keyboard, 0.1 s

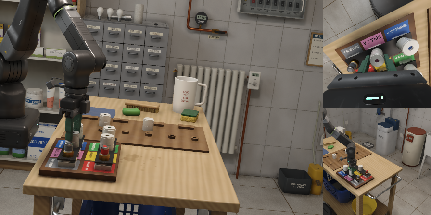R -222 513 1590, 0 100 0, 29 0 96, 42. Base. Camera 1447, 3 24 97, 99 -10 0

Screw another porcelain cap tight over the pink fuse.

> e1 x11
